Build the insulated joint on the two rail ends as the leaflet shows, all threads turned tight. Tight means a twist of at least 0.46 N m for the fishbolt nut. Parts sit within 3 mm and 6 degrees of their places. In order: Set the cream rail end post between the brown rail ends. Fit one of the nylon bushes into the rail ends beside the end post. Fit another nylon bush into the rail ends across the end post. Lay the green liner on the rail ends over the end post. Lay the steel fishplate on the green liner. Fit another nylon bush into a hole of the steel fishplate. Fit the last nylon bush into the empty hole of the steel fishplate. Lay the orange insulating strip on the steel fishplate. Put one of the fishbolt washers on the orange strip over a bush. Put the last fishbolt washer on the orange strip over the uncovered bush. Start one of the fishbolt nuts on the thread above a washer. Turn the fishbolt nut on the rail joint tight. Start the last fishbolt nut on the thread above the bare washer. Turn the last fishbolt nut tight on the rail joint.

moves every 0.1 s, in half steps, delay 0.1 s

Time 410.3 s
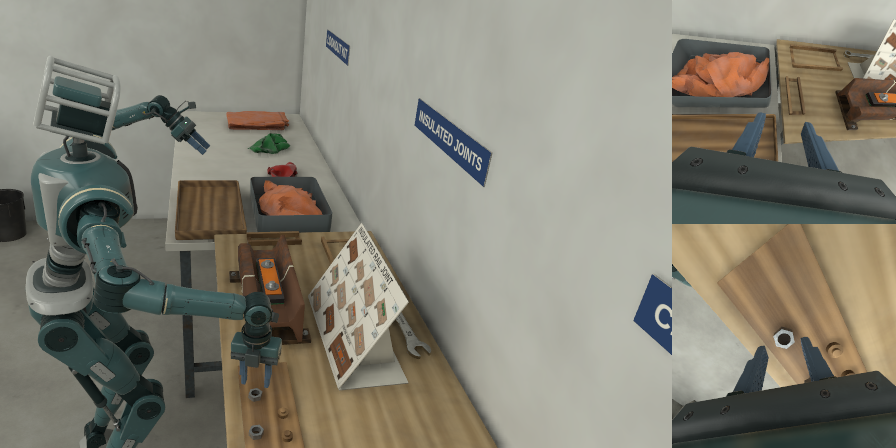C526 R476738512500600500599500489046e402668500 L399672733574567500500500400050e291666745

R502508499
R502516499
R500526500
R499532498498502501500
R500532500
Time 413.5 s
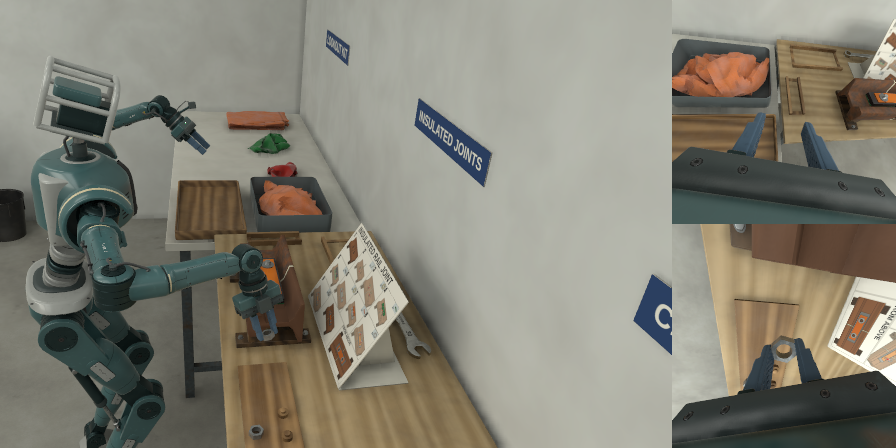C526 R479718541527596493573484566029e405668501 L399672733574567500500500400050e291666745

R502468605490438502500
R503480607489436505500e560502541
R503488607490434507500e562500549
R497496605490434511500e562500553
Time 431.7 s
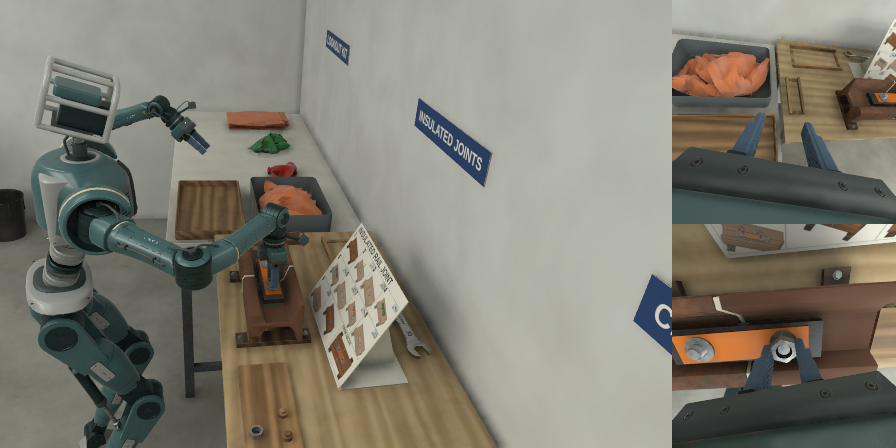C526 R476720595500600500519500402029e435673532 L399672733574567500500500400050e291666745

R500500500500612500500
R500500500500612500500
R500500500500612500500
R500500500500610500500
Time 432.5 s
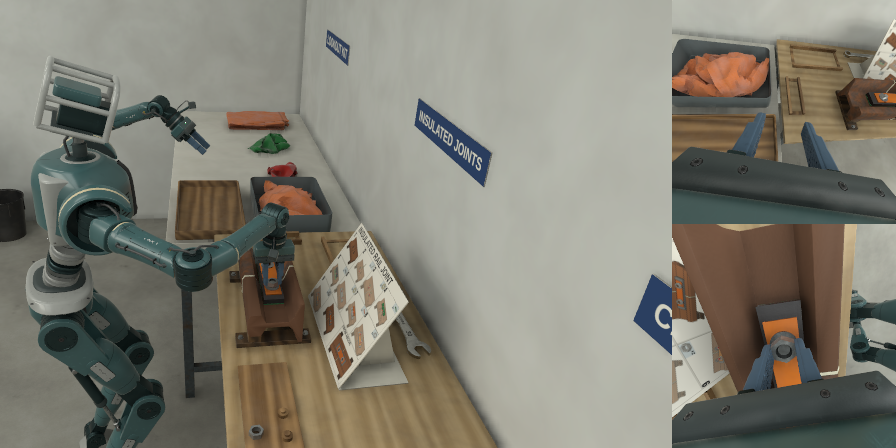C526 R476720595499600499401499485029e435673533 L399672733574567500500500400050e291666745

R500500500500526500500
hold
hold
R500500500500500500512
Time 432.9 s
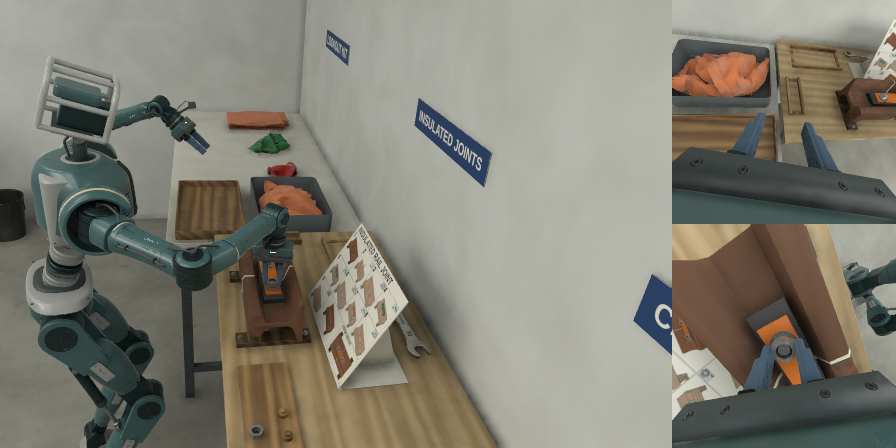C526 R476720595499600499400499503029e435673533 L399672733575567500500500400050e291666745

hold
hold
hold
R500500500500492500500
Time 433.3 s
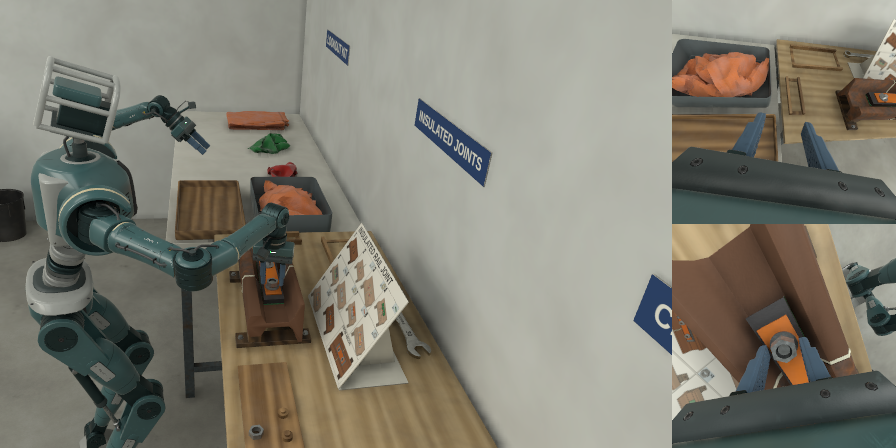C526 R476720595499600499400499503041e435673533 L399672733575567500500500400050e291666745

R500500500500454500500
R500500500500412500500
R500500500500394500500
R500500500500388500500
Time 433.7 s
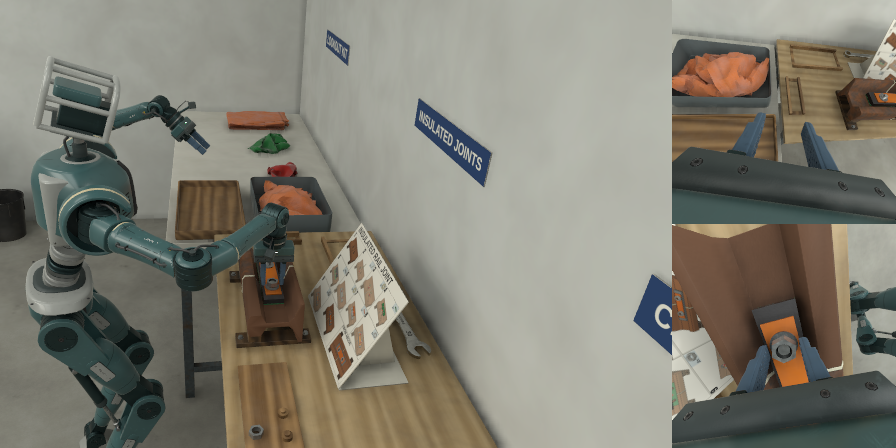C526 R476720595499600499408499461041e435673533 L399672733574567500500500400050e291666745

R500500500500388500500
R500500500500388500500e498494496
R500500500500390500500
R500500500502390499500
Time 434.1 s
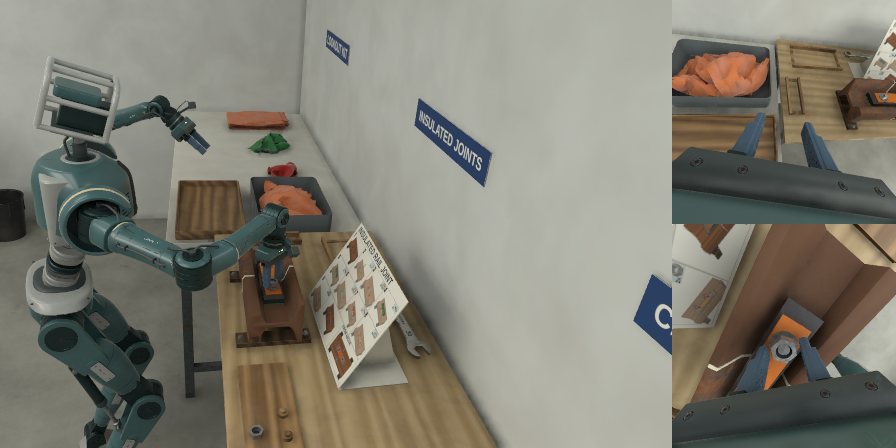C526 R476720595500600500467499405041e435672532 L399672733574567500500500400050e291666745

R501502502502390499500
R500500500500390500500
R500500500500388500500
R500500500500388500500
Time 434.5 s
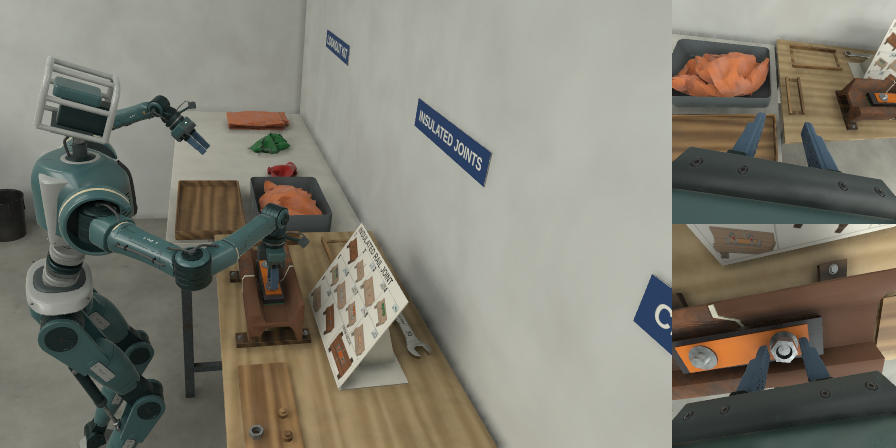C526 R476720595499600500547500412041e435673532 L399672733574567500500500400050e291666745

R500500500500388500500e499494498
R500500500500390500500
R500500500500390500500
R500500500500388500500
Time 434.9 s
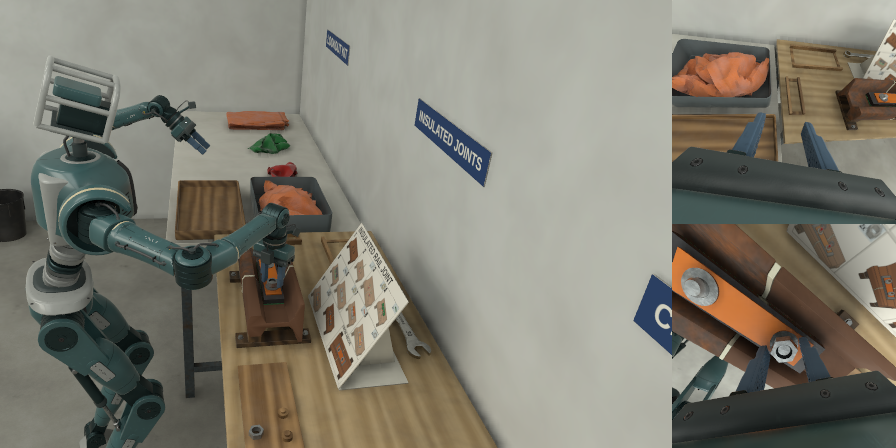C526 R476720595499600500597501476041e435672532 L399672733574567500500500400050e291666745

R500500500502390499500
R500500500502390499500
R500500500500390500500
R500500500499388498500
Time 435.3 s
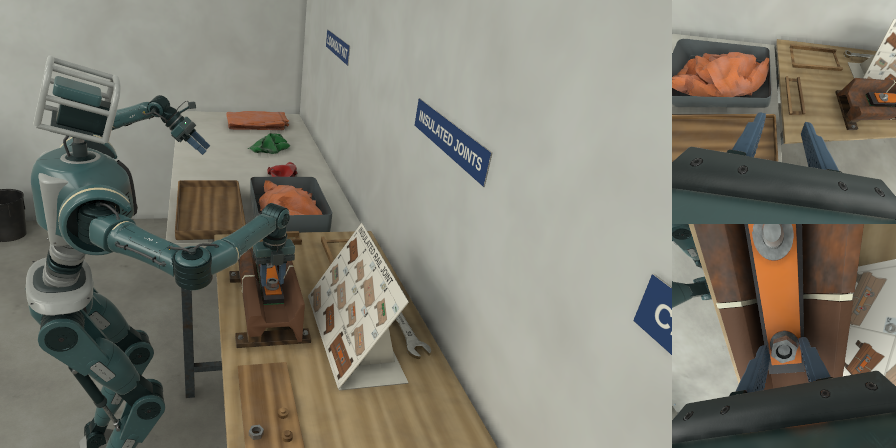C526 R475720595499600500584501555041e435672532 L399672733574567500500500400050e291666745

R500500500500388500500e499494498
R500500500500388500500
R500500500500390500500
R500500500500392500500
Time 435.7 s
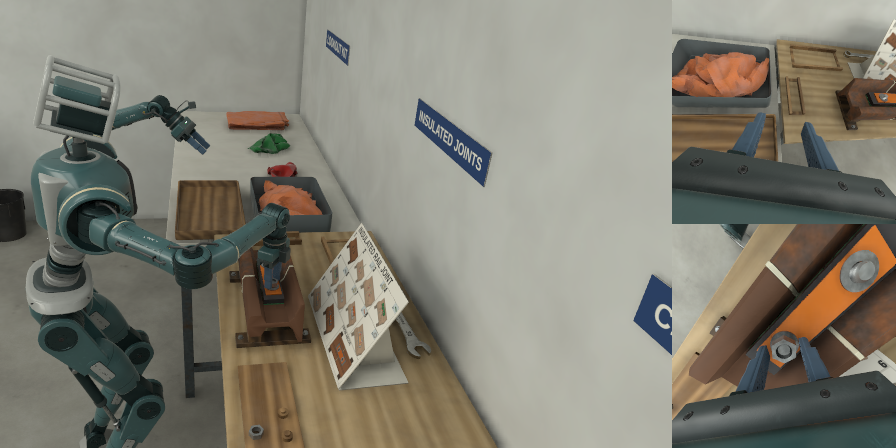C526 R476720595499600500515500599041e435671532 L399672733575567500500500400050e291666745

R500500500500408500500
R500500500500428500500
R500500500500460500500
hold
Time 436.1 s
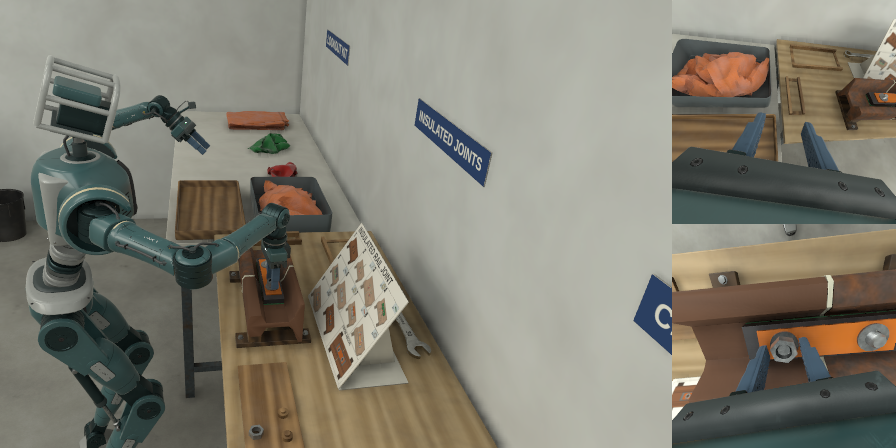C526 R475720595499600500455500589041e435672533 L399672733574567500500500400050e291666745

R500500500500498500500
hold
hold
R500500500500500500476
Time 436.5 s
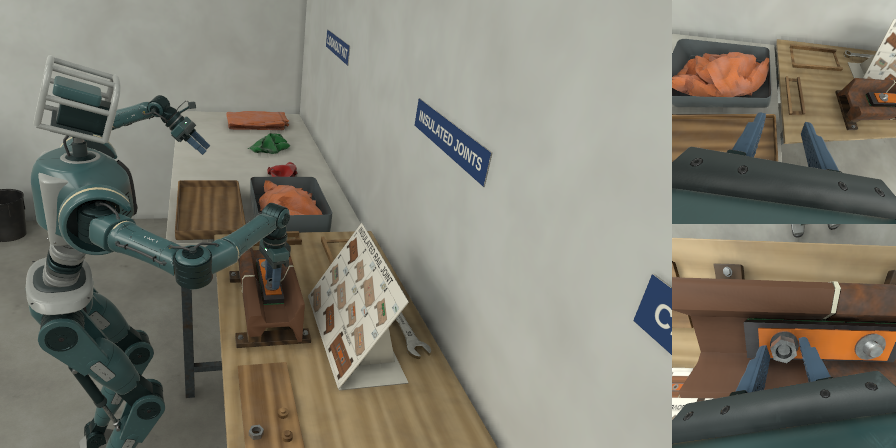C526 R475720595499600500453500588041e435672533 L399672733574567500500500400050e291666745

hold
hold
hold
R500500500500508500490
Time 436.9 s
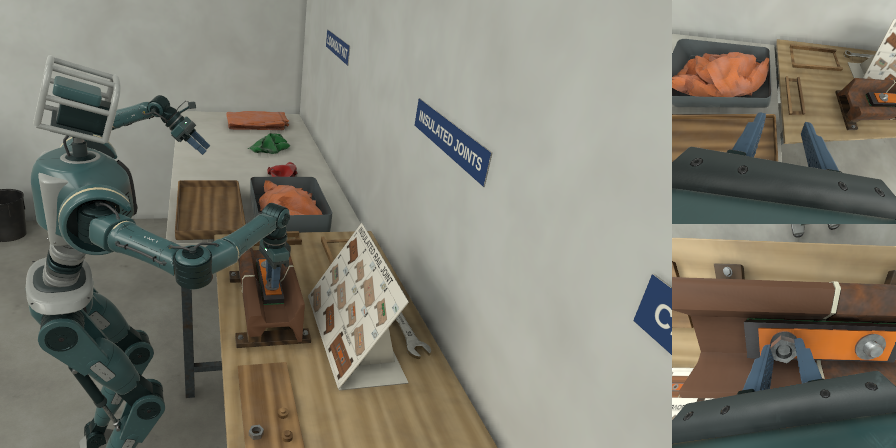C526 R476720595499600500453500588029e435672533 L399672733574567500500500400050e291666745

R500500500500548500490
R500500500500588500500
R500500500500608500500e498496496
R500500500500610500500
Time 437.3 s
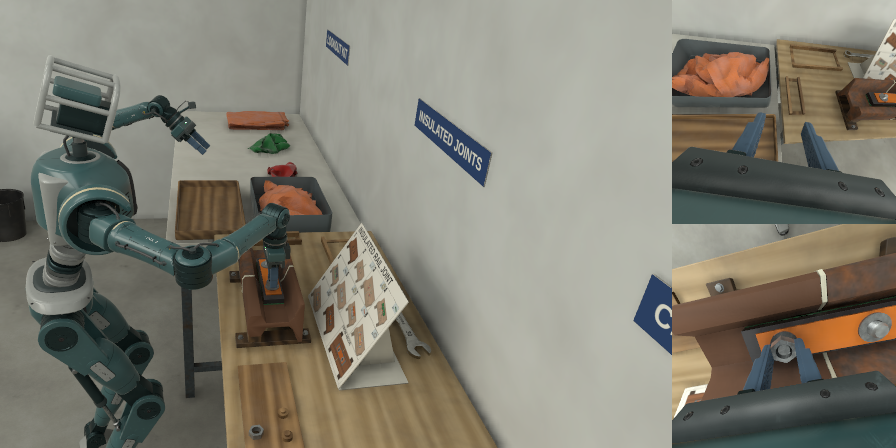C526 R476720595499600500495500600029e435671532 L399672733574567500500500400050e291666745

R500500500500610500500
R500500500500612500500
R500500500500612500500
R500500500500612500500
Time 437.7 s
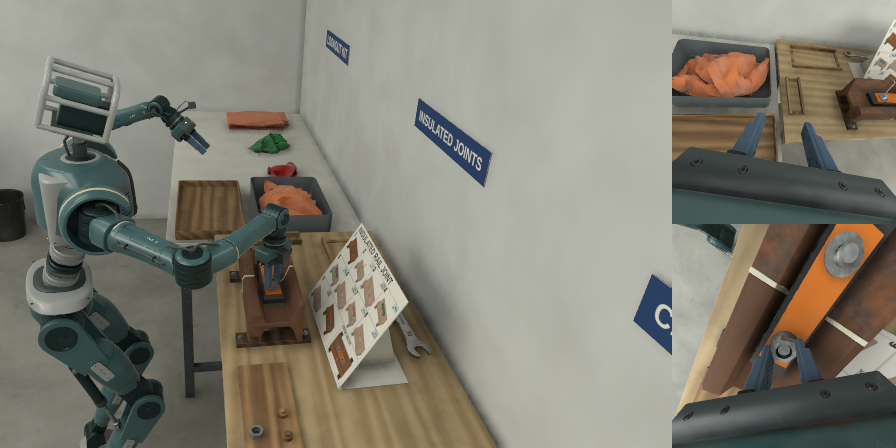C526 R476720595499600500570500571029e435672532 L399672733574567500500500400050e291666745

R500500500500610500500
R500500500500612500500e499498498
R500500500500612500500
R500500500501612502500
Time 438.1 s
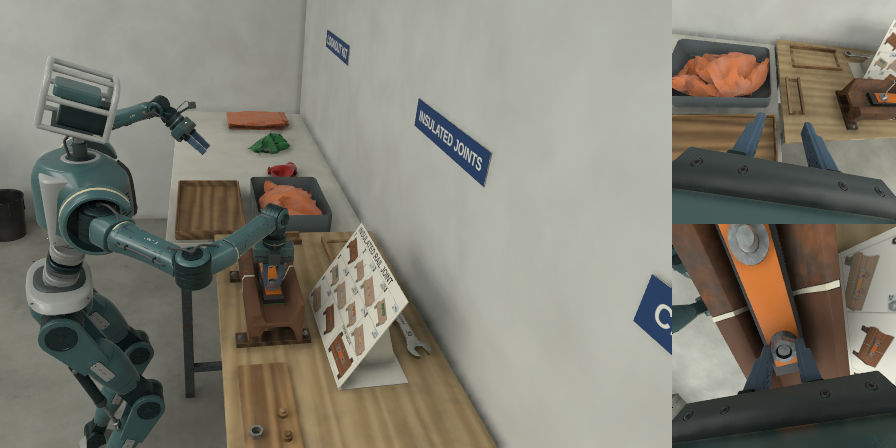C526 R476720595500600500600500496029e435672532 L399672733574567500500500400050e291666745

R500500500501610502500
R500500500500610500500
R500500500500612500500e499496498
R500500500501612502500
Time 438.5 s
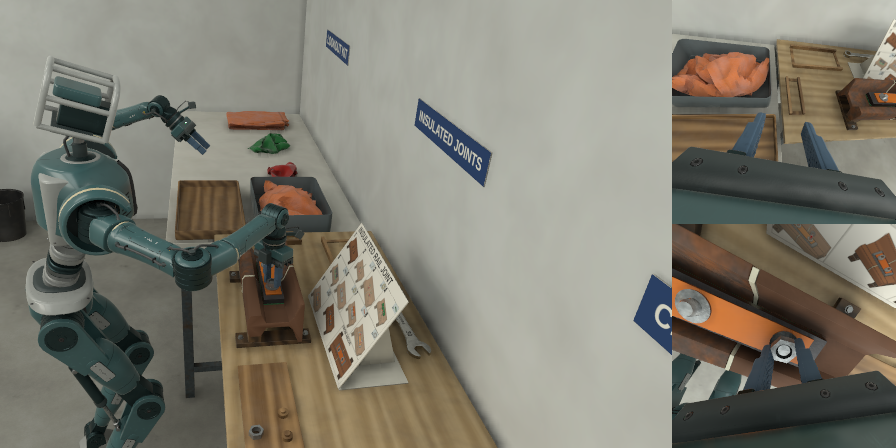C526 R476720595500600500565500424029e435672532 L399672733574567500500500400050e291666745

R500500500501612502500
R500500500500610500500
R500500500500612500500
R500500500503612501500
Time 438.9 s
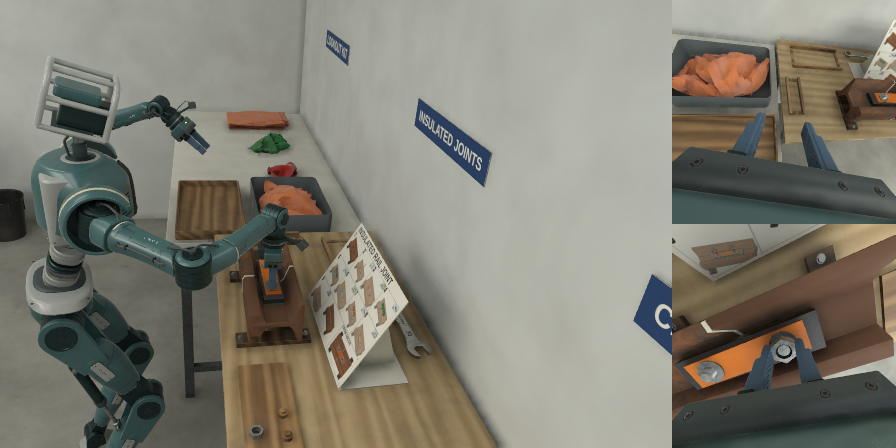C526 R476720595500600499487499401029e435673532 L399672733574567500500500400050e291666745

R500500500502612499500
R500500500500612500500e499496498
R500500500500612500500
R500500500502608499500
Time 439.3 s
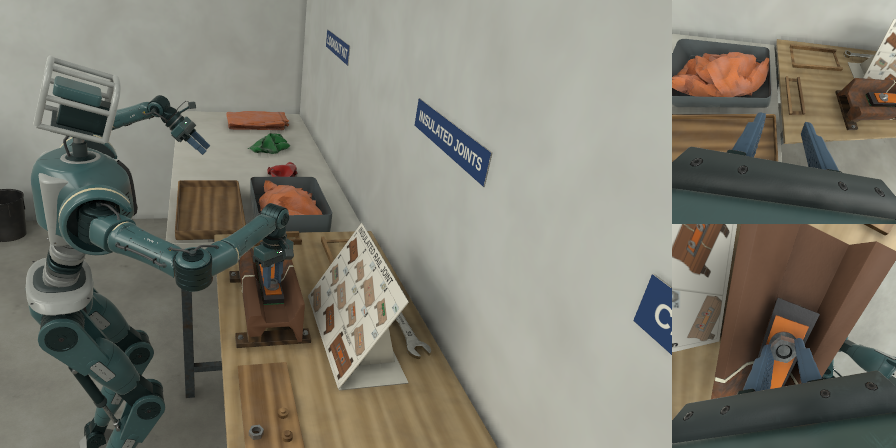C526 R476720595500600499418499443029e435673533 L399672733574567500500500400050e291666745

R500500500502592499500
R500500500500572500500
R500500500500540500500
R500500500500514500500
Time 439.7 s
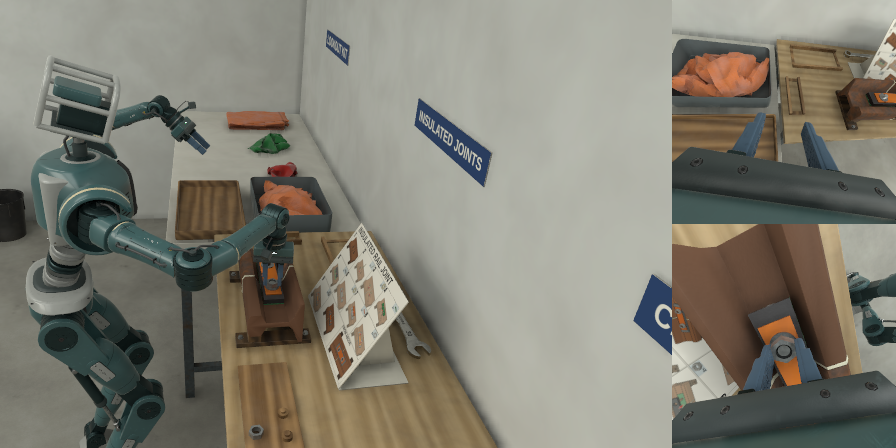C526 R476721595499600499400499501029e435673533 L399672733574567500500500400050e291666745

hold
hold
R500500500500500500512
hold
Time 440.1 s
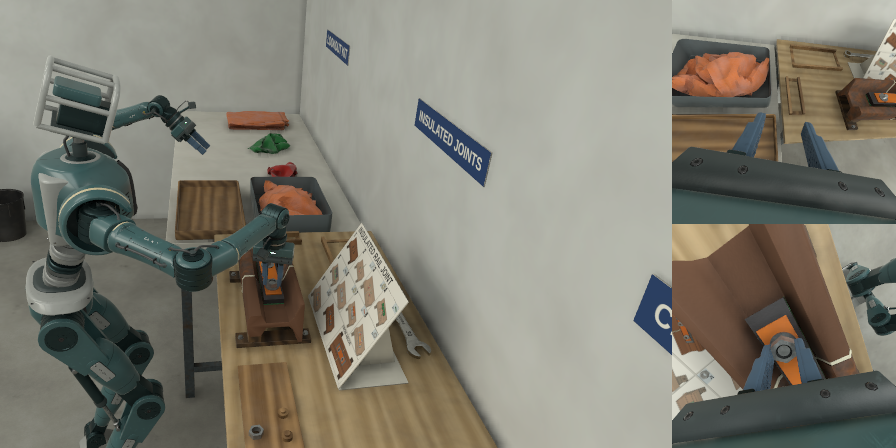C526 R476721595499600499400499504029e435673533 L399672733574567500500500400050e291666745

hold
hold
R500500500500492500500
R500500500502454499500
